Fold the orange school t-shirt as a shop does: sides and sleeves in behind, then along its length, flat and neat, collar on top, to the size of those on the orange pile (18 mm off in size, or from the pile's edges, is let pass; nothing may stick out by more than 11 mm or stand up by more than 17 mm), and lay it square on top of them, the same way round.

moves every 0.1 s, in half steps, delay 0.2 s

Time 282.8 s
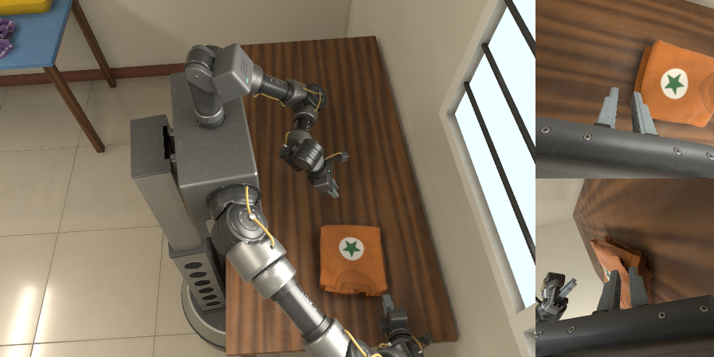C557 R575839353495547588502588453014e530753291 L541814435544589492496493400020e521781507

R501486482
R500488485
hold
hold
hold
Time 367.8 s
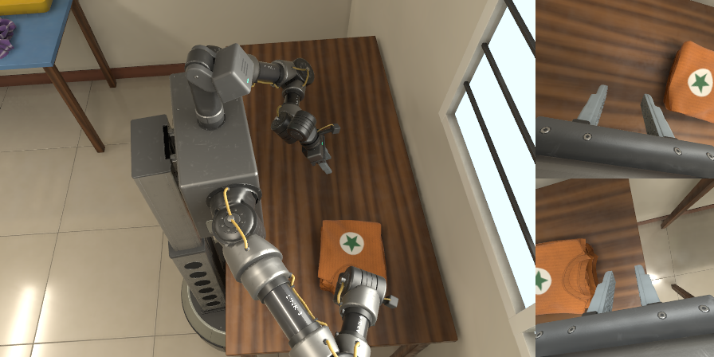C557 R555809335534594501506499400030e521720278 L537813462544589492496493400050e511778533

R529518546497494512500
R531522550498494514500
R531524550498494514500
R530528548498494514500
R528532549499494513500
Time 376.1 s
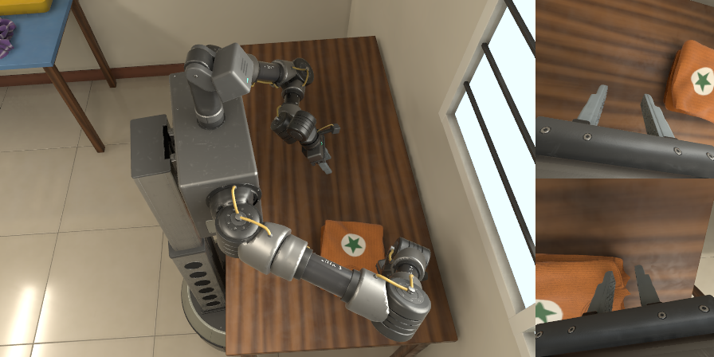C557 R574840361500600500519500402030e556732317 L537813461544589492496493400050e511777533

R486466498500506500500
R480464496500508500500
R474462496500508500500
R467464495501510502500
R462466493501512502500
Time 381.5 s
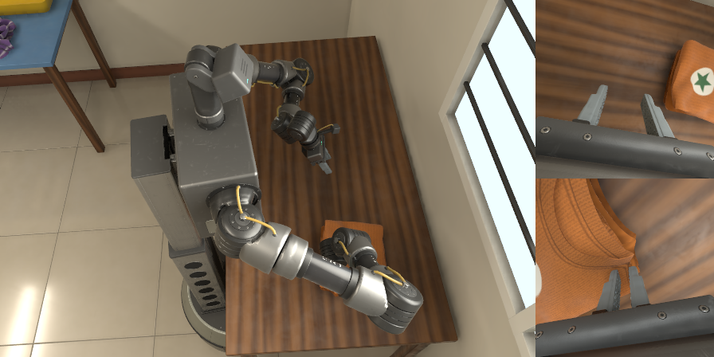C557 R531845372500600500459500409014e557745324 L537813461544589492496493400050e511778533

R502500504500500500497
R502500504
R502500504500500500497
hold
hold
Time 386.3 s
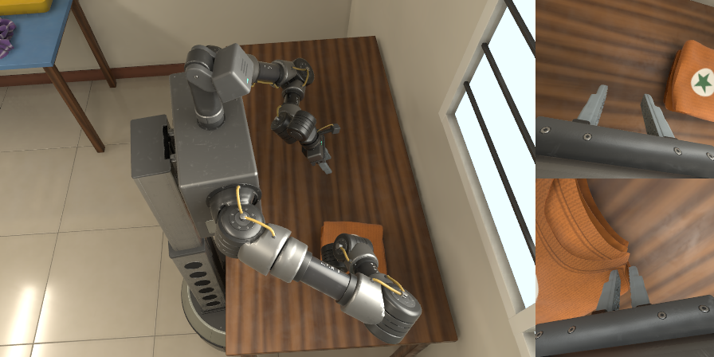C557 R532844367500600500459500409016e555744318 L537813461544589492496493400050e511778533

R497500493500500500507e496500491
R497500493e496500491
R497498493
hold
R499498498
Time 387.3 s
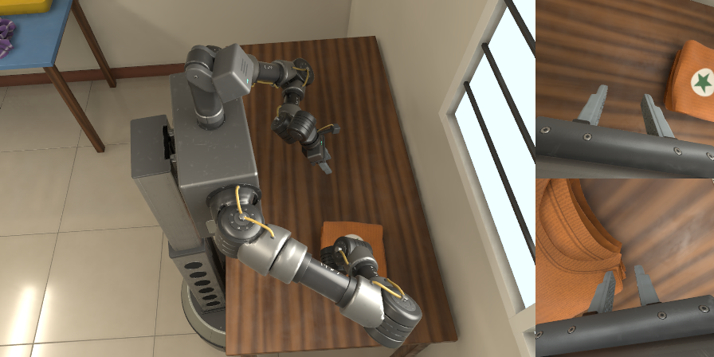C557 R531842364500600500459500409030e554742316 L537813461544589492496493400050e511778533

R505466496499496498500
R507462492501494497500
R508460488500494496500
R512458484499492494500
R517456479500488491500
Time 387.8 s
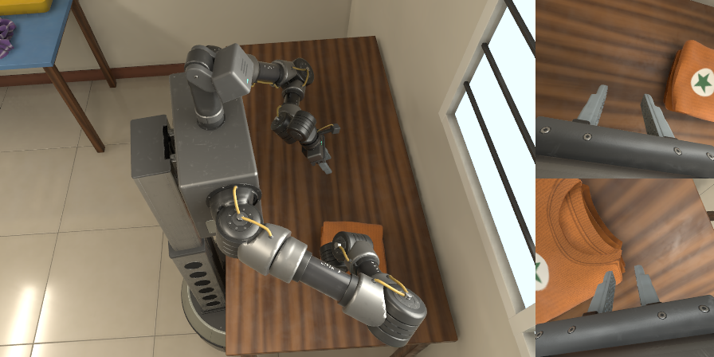C557 R532834363502600500462501407030e555736314 L537813462544589492496493400050e511778533

R522458475500484489500
R525458469499484487500
R529458463499482487500
R532460459498480486500
R533464457496480486500e456470445
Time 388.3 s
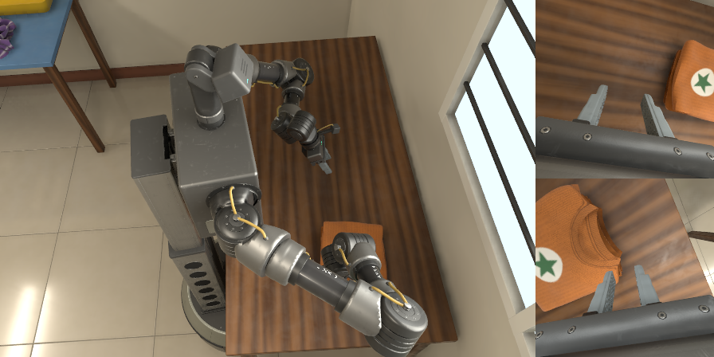C557 R537822357510599501473503404030e551726306 L537813462544589492496493400050e511778533

R535470456496482486500e449476444
R535474456497482484500
R535476456497482484500
R533480457496484486500
R532484459496486486500
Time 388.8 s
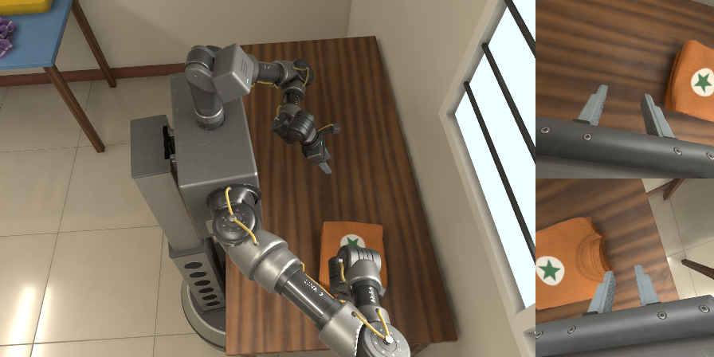C557 R546813346523597501491503400030e537720290 L537813462544589492496493400050e511778533

R528488465495488489500
R525490469496490491500
R516494482498494495500
hold
hold
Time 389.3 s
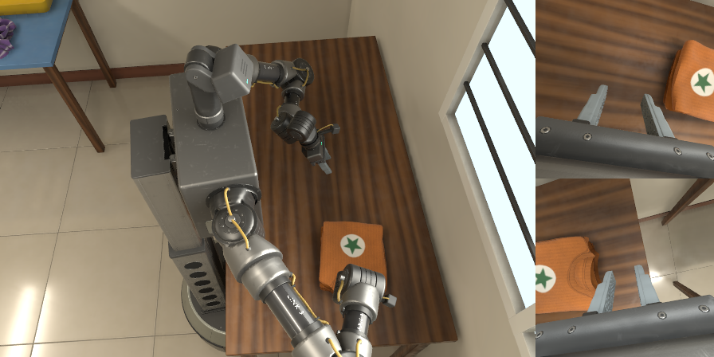C557 R554809335533594501504500400030e522720278 L537813461544589492496493400050e511778533

hold
hold
R507500516500500504470
R516500535501502508500
R523500547500502511500
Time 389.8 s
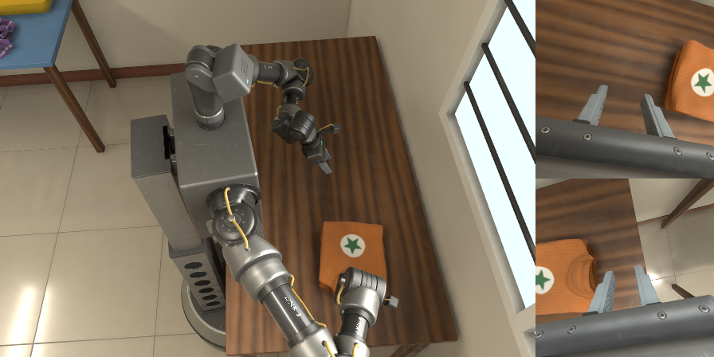C557 R555809335534594501505500400030e521721278 L537813462544589492496493400050e511778533

R526500552499502513500e572480558
R527500556499502513500e573478566
R529502559499502513500e567482566
R530504563500502515500e566488574
R532504567499502518500
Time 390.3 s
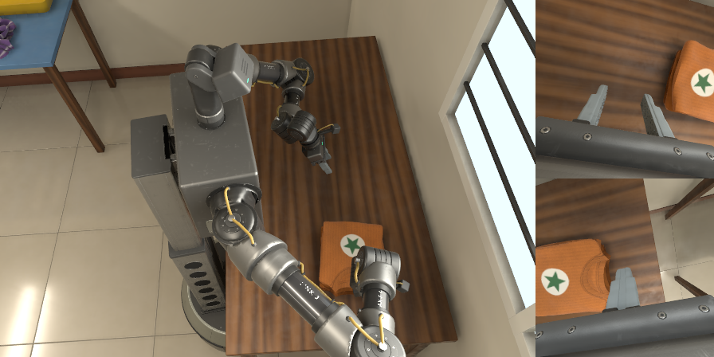C557 R560809347524597501504500400000e538716291 L537813462544589492496493400050e511777533

R531506569499502518500
R531508574499502518500
R533510577499502518500
R533512577499504518500
R533516577499504518500
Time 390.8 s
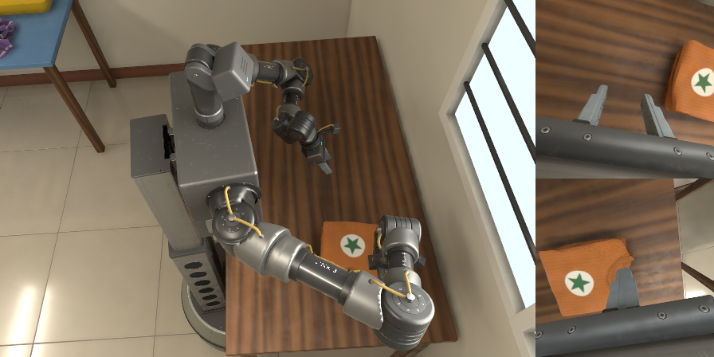C557 R569810365509600500502500400000e554715311 L537813461544589492496493400050e511777533

R532518576499502518500
R529520575501502517500
R526522574501502517500e522518589
R524526568498502516500e520518594
R523528566498502516500
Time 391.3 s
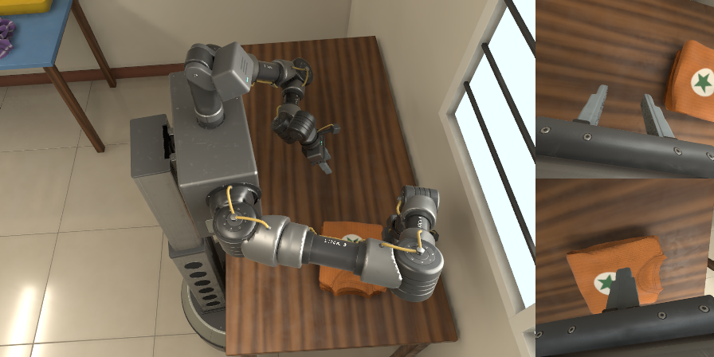C557 R578815385491600499499499400000e564719335 L537813462544589492496493400050e511777533

R522530563499502513500
R518532555499502512500
R515534548499502512500
R511538543500502511500
R509538540500502509500
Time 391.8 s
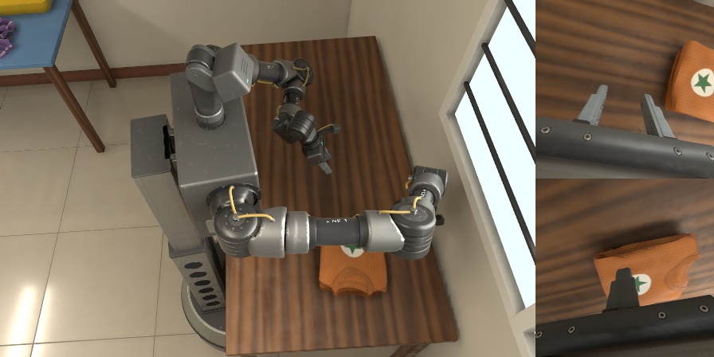C557 R584823403477597498497498400000e567726360 L537813462544589492496493400050e511777533

R507540534499502507500
R504540529498502505500
R502538523500500504500
R499536518499500503500
R497538512
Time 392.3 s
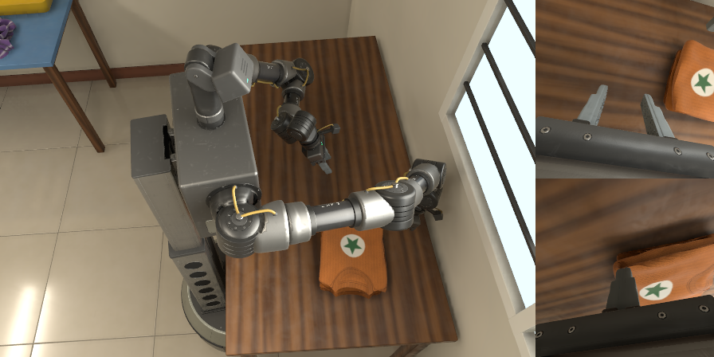C557 R586833413468595498496497400000e563737382 L537813462544589492496493400050e511777533

R498536510501500502500
R496534506
R495530504
R496526502
R497516499
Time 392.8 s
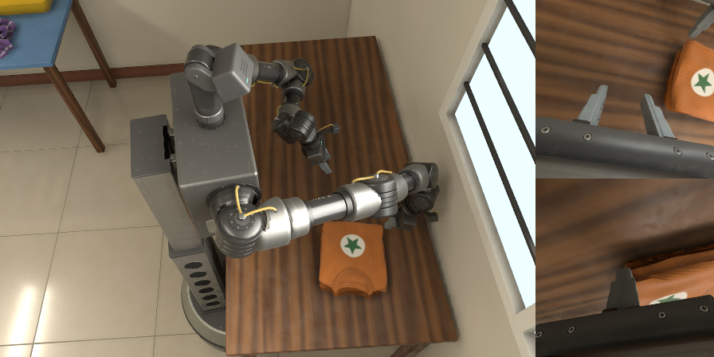C557 R585843416466594498496497400000e557747393 L537813462544589492496493400050e511777533

hold
hold
hold
R498500501
hold
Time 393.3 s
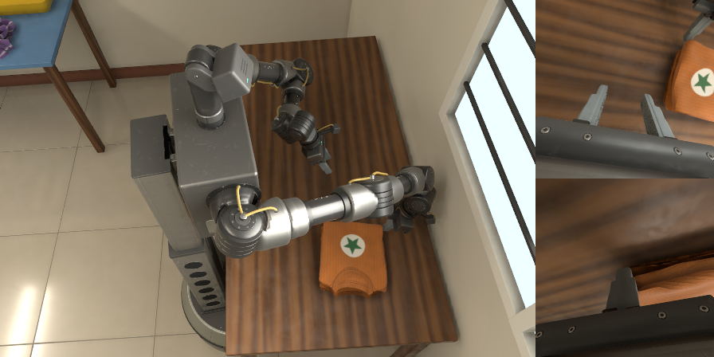C557 R585846417466594498496497400000e556750394 L537813461544589492496493400050e511777533

R497500499
R496500500
R496500500
R494500501
R494500501
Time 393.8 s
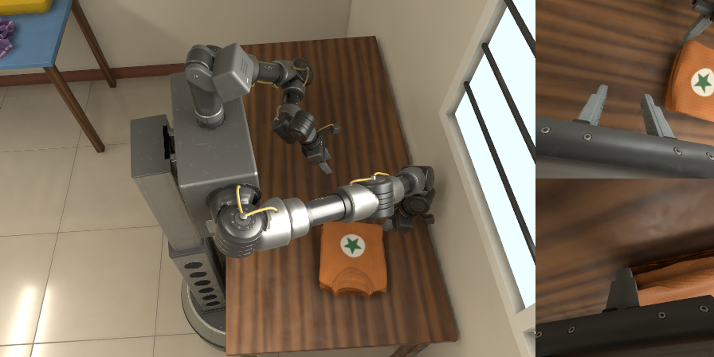C557 R584846417466594498496497400000e556750394 L537813461544589492496493400050e511777533

R494498501
R493498499
hold
R496500500
R494500501
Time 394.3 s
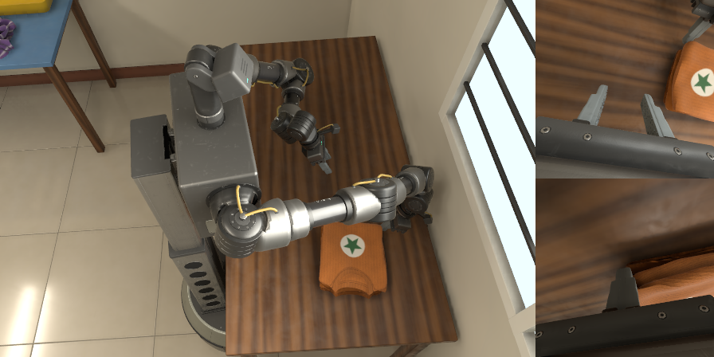C557 R582846417466594498496497400000e557749391 L537813462544589492496493400050e511777533

hold
R497500499
hold
hold
hold
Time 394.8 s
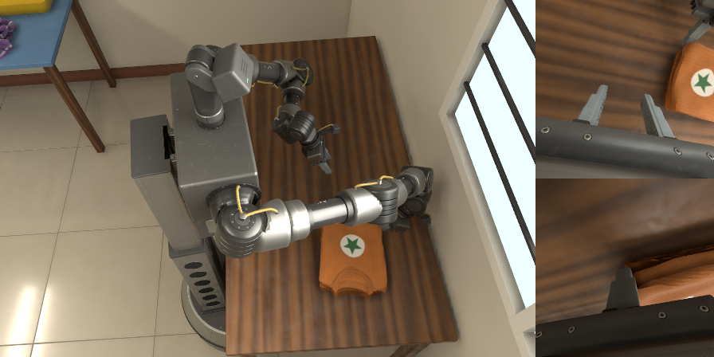C557 R581847417466594498496497400000e558748390 L537813462544589492496493400050e511777533

R498498501
hold
R497500499
R496500500
R494500501
hold
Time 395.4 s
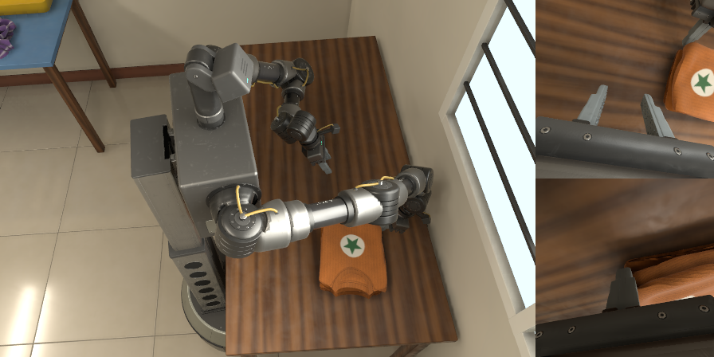C557 R581846417466594498496497400000e558748389 L537813462544589492496493400050e511777533

R496500500
R496498500
R496498500
R496500500
hold
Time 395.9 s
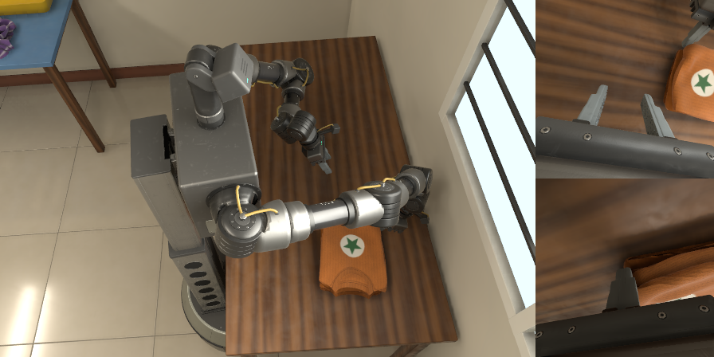C557 R580846417466594498496497400000e559747388 L537813462544589492496493400050e511777533

R497500499
hold
hold
hold
R503500501
R506498499
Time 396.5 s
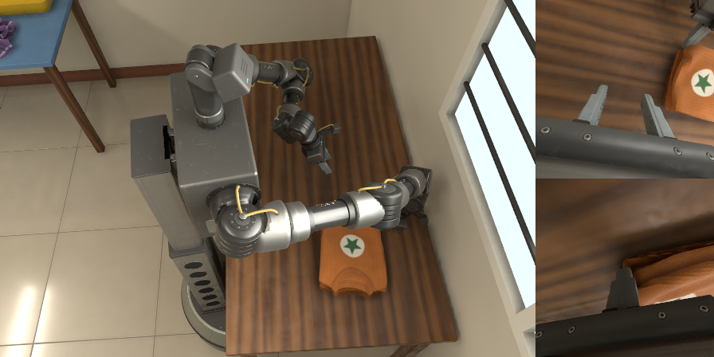C557 R579846417466594498496497400000e559747387 L537813462544589492496493400050e511777533

R509498500
R511496500
R511496500
R513494499
R511492500
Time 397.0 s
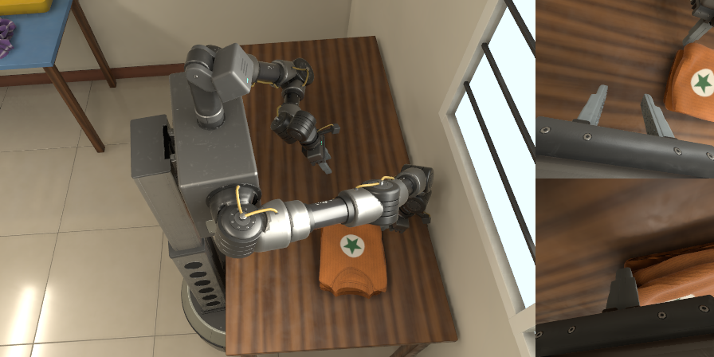C557 R581846417466594498496497400000e559747389 L537813462544589492496493400050e511777533

R511488500
R510486498
R508486499
R505486498
R504486498
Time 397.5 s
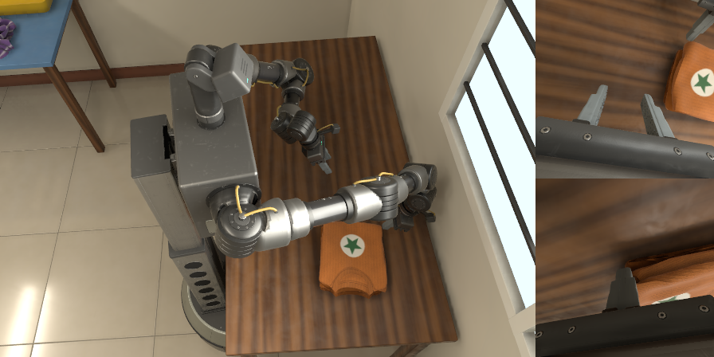C557 R584843417466594498496497400000e558747391 L537813462544589492496493400050e511777533

R504486498
R504488498
R502492499
hold
hold
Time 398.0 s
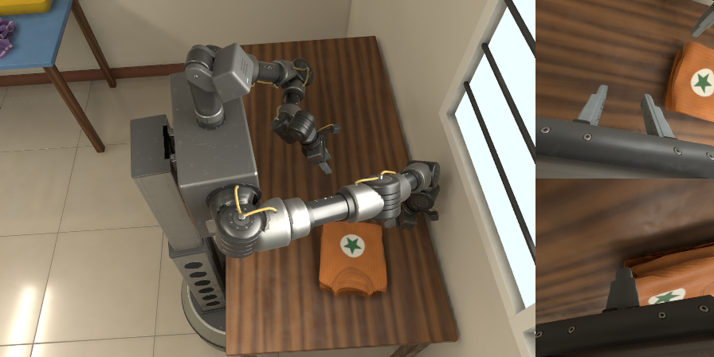C557 R585840416466594498496497400000e559744391 L537813461544589492496493400050e511777533

hold
R495496494499500498500
R494488492499500494500
R494482487500500491500
R495478485501500488500
R493476484502500486500e522480422
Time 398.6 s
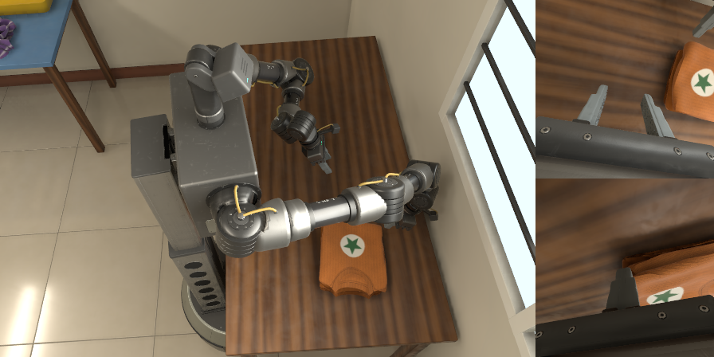C557 R584838415468595498496496400000e561742386 L537813462544589492496493400050e511777533

R490474483502498484500e515482421
R488476477501498482500
R484478474503498481500
R482480469503498481500
R481480467502498479500
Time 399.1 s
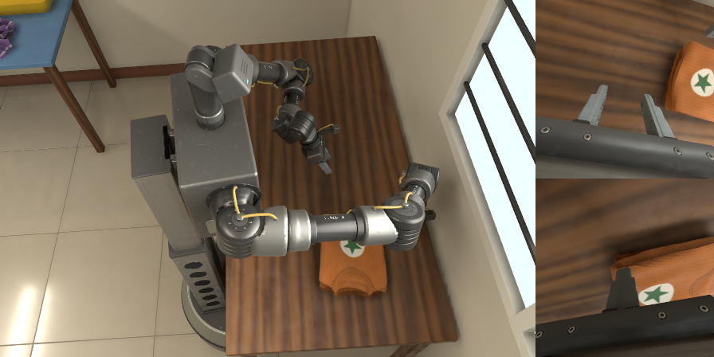C557 R582832410481598498496498400000e566736366 L537813462544589492496493400050e511778533

R477482464501498478500
R475486463502498479500
R477490464502498479500
R477492464500498480500
R477492464500498480500
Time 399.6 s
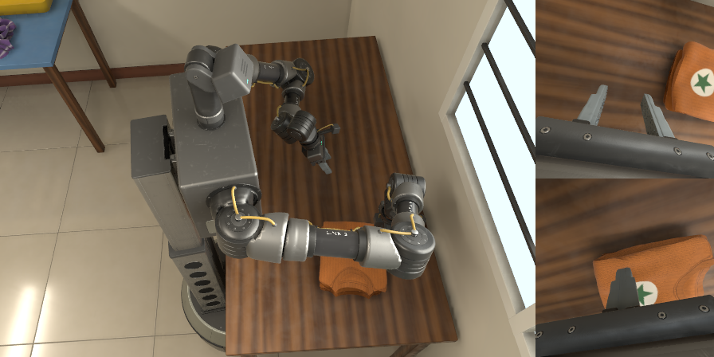C557 R577828401501600500498500400000e566732348 L537813461544589492496493400050e511778533

R479494468501498482500
R481496471502498484500
R485498476501500487500
R491500484
R498500495499500498500
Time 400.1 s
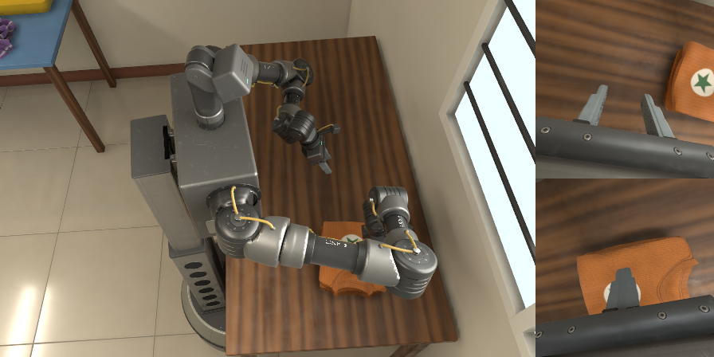C557 R571826393519598501500501400000e564731337 L537813461544589492496493400050e511778533

R500500500
hold
R501500502500500500511
R509502500500500504500
R520502500500500509522
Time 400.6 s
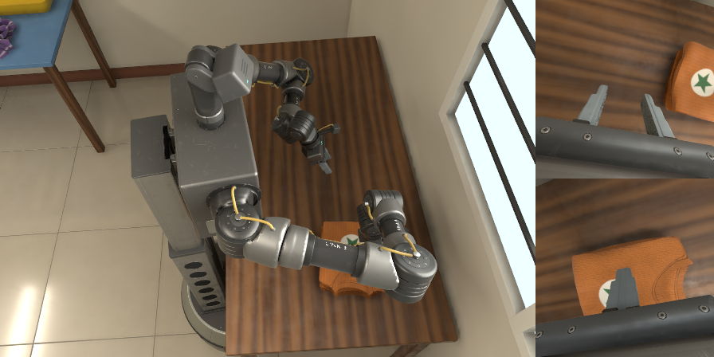C557 R570826391522597501500501400000e564731336 L537813462544589492496493400050e511778533

R527502501499500512500
R529504502499500512521
R528506503499500513500
R528508503500502515510
R527510501499502518500
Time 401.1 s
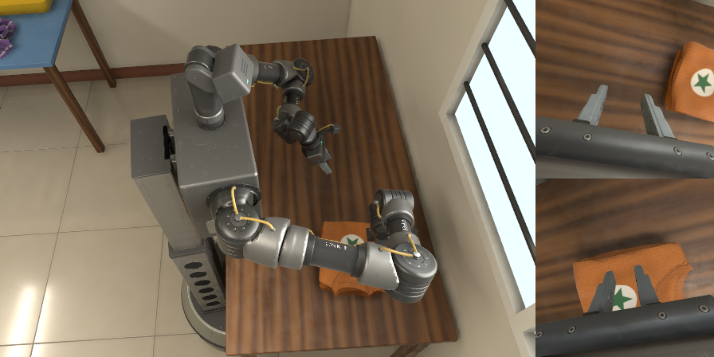C557 R575826391515599500500500400033e564731336 L537813461544589492496493400050e511778533

R527512501499502518511
R524514500500500520500
R521516502498500521511
R518520501498502521500
R513522501498502521500
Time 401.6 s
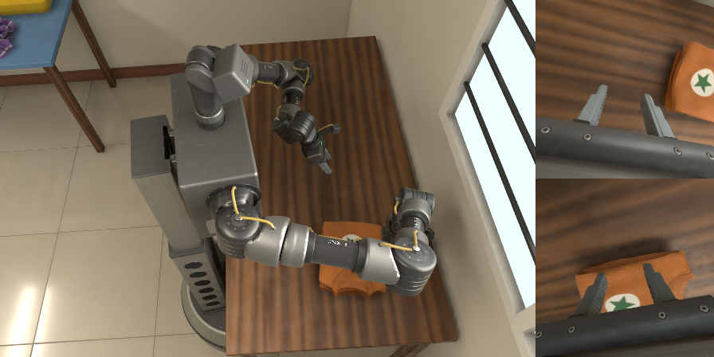C557 R582829391498600500499500400054e565732341 L537813461544589492496493400050e511778533

R511524500499500518500
R509526500499500518500
R504528500498502516500
R503526501498502514500
R502526499499500513500
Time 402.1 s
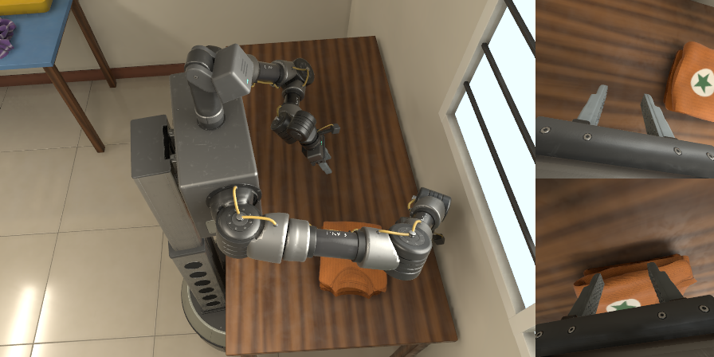C557 R586836391479598499498498400065e566737352 L537813461544589492496493400050e511778533

R500528500500500511500
R498526501499500507500
R498524501498500505500
R497522499500500504500
R498522501
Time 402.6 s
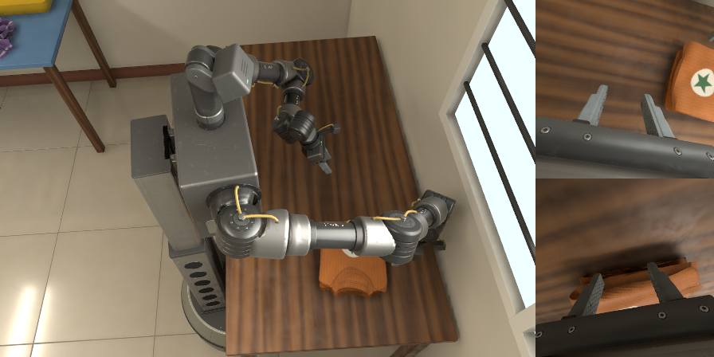C557 R586843392468595499497498400065e564744364 L537813461544589492496493400050e511778533

R496520500499500503500
R496516502
R500508500
hold
hold
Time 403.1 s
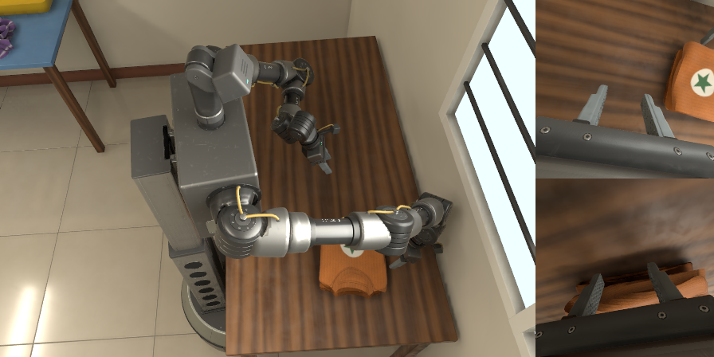C557 R586848392465594498498497400065e563749370 L537813461544589492496493400050e511778533

hold
R496500500
R491500500
R489500500
R489498500
R489496500
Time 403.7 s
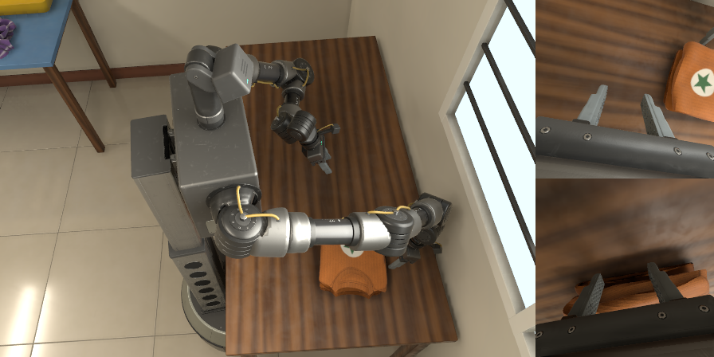C557 R585849392466594498498497400065e563749369 L537813462544589492496493400050e511778533

R489496500
R491496500
R493494499
R494494501
R494494501
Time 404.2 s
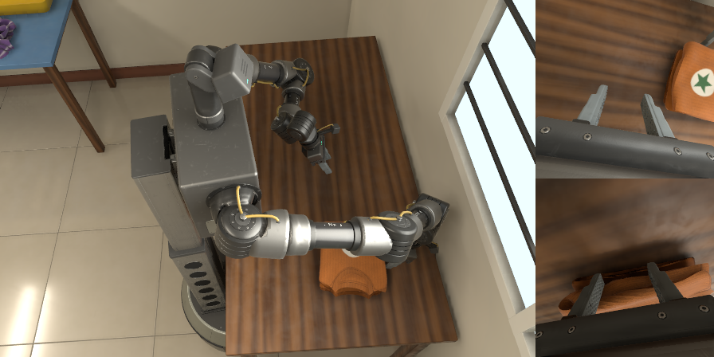C557 R582848392466594498498497400065e563748365 L537813462544589492496493400050e511778533

R493494499
R491494500
R491496500
R492498501
R494498501
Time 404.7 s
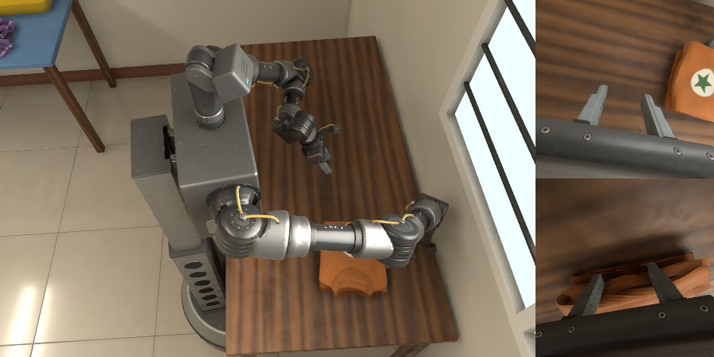C557 R580846392466594498498497400065e564747362 L537813462544589492496493400050e511778533

R494498501
R496500500
hold
hold
hold
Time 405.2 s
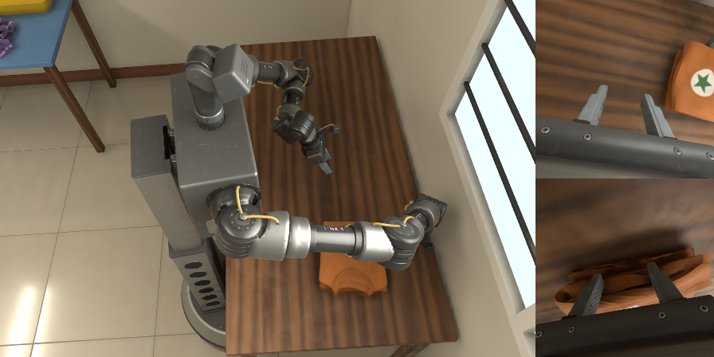C557 R579846392466594498498497400065e564746360 L537813462544589492496493400050e511778533

R504500500
R508500499
R511498500
R512498501
R513498501
R515498500
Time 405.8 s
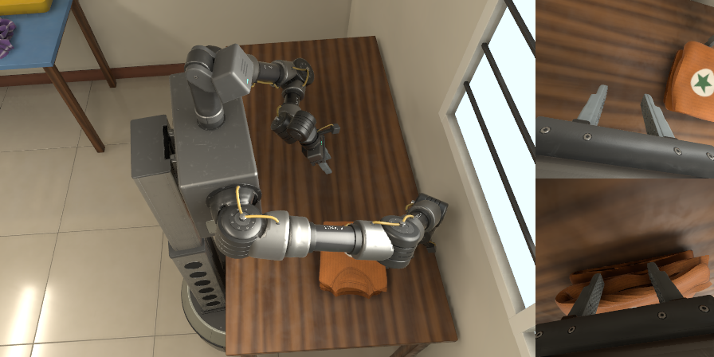C557 R580846392465594498497497400065e564747361 L537813462544589492496493400050e511778533

R515498500
R513496499
R511496500
R511496500
R511498500
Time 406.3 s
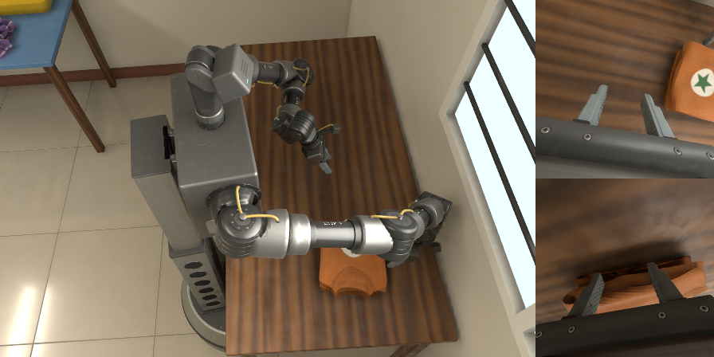C557 R584846392465594498497497400065e564747366 L537813462544589492496493400050e511778533

R506498499
R503498501
hold
hold
hold
